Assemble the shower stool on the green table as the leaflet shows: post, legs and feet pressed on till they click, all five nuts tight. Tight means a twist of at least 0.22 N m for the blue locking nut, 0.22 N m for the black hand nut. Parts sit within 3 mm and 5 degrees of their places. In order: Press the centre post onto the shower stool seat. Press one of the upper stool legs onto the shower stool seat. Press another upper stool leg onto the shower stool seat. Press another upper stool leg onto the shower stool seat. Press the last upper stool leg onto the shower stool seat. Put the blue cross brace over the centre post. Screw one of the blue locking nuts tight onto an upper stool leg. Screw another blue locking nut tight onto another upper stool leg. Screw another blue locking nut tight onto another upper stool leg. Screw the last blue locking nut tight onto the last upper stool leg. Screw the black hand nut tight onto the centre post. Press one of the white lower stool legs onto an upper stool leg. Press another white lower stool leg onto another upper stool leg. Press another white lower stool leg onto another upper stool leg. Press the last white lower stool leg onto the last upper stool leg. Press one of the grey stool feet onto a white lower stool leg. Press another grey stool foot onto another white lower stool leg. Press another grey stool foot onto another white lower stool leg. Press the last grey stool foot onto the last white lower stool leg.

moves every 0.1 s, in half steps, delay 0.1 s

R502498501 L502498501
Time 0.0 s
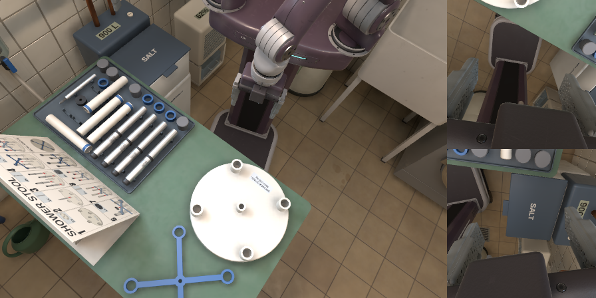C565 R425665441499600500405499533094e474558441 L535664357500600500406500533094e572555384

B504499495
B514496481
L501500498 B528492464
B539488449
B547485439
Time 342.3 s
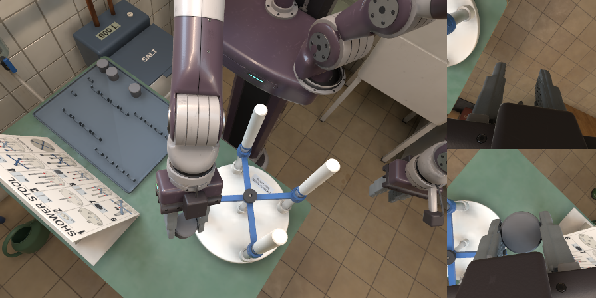C565 R495638273495590456405483476041e497569366 L608663299500600500596500473036e591546332

R607470495501496487500
R609480496501496487500
R609490496501498487500
R600500496501498487500
R581506499502498490500
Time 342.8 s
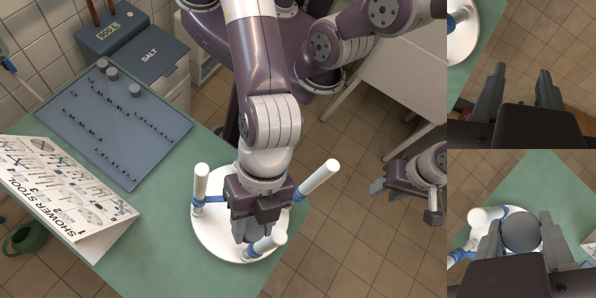C565 R527632271507590457404495474041e508571363 L608663299500600500596500473036e591546332

R560508498501500494500
R544506500500500496500e522512490 Le501500498
R526504501e513506495
R512502503499500497500e506502496
hold
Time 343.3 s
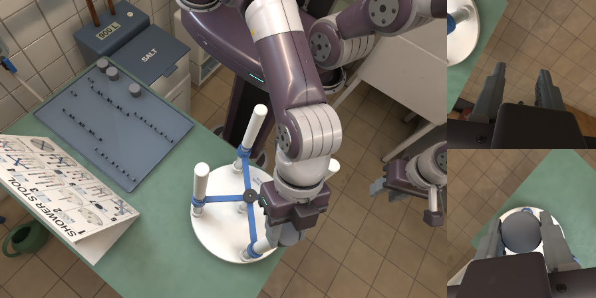C565 R540634270511590458404499473041e515576360 L608663299500600500596500473036e591546332

hold
hold
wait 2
R498496505
hold
hold
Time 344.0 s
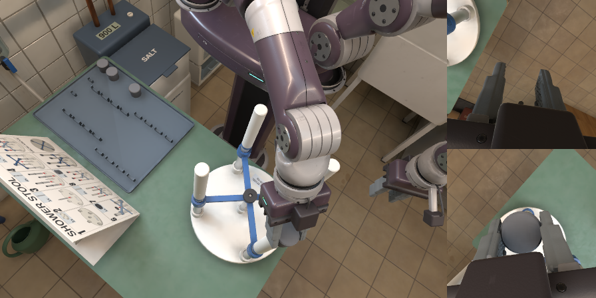C565 R540634270511590458404500473041e515575361 L608663299500600500596500473036e591546332

hold
hold
R500504504
R501512507
R501518507
R499520506
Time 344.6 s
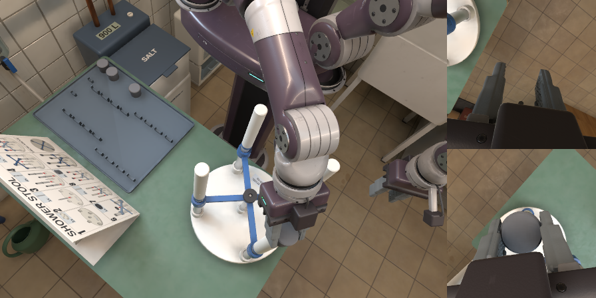C565 R540635270511590458404500473041e515575361 L608663299500600500596500473036e591546332

R498524504
R498526504
R498526504
R500524504502500501500
R500518504
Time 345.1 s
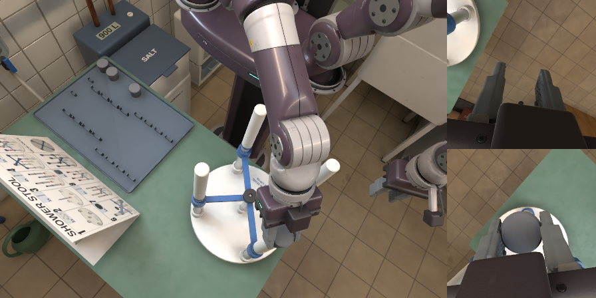C565 R540642270511590458404500473041e515577360 L608663299500600500596500473036e591546332

R498514504502500501500
R498522505
R498528505504500500500
hold
R498526505505500502500
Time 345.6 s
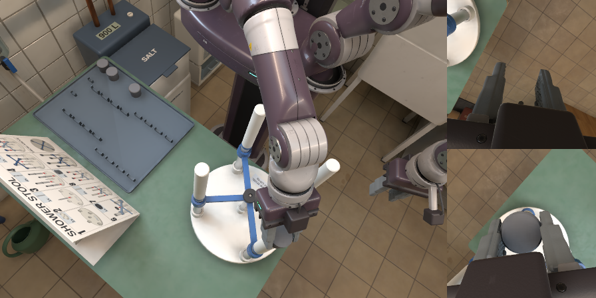C565 R540643270511590458404500473041e515578359 L608663300500600500596500473036e592546332

hold
hold
R498514504502500501500
R498500504500500500500
R498492504
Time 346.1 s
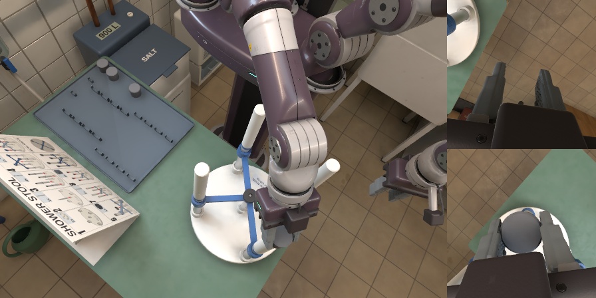C565 R540643270511590458404500473041e515578360 L608663300500600500596500473036e592546332

R498484504
hold
hold
hold
R500484504
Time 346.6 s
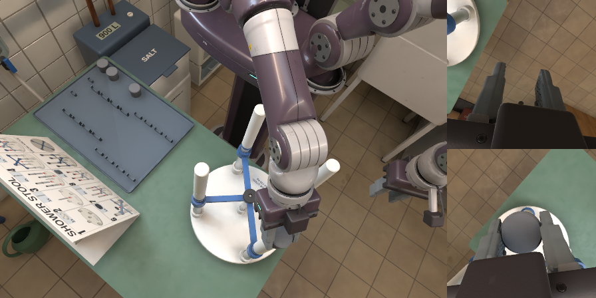C565 R540643270511590459404500474041e515578360 L608663299500600500596500473036e591546332

hold
hold
hold
R498498505
R499504506
R499504506
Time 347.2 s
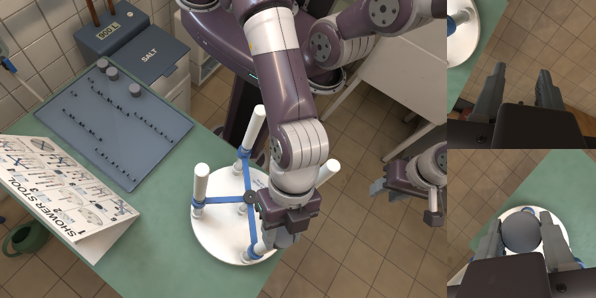C565 R540643270511590458404500473041e515578360 L608663299500600500596500473036e591546332

hold
hold
hold
R498502510500500500513
hold
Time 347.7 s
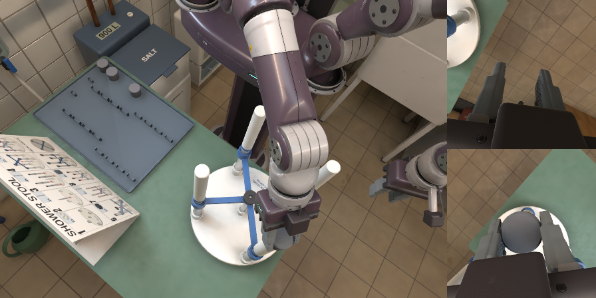C565 R540643269511590458404500473041e515578360 L608663299500600500596500473036e591546332

hold
hold
R500488504
R500464504
R488448508502506496500
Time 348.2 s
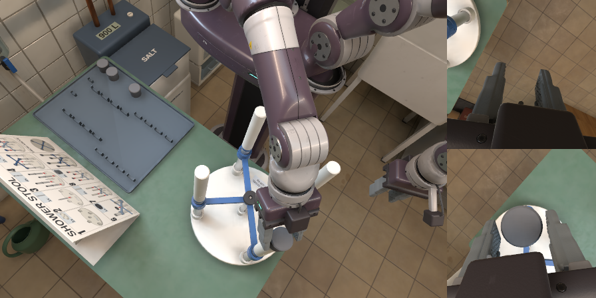C565 R540641270511590458404500473054e515577360 L608663299500600500596500473036e591546332

R464448517504514491500
R440458526506522487500
R423476532507528484500
R411498533508532482500
R409514532510534483500
